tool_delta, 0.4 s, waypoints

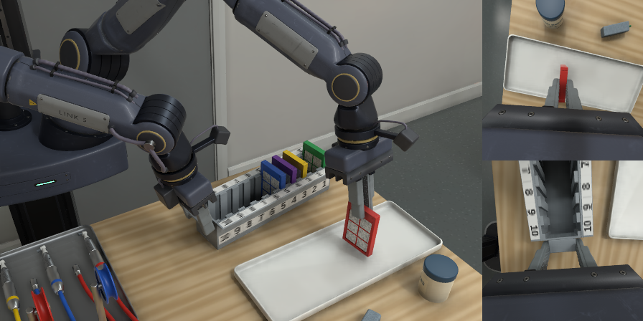R -74 605 678, 20 97 16, 62 0 -79, 43. L 204 563 658, 15 97 -19, -79 0 -62, 11. Camera 1486, 0 58 82, 100 0 0

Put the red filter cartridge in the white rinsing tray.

R499500500500501500490 L496499512500499500510
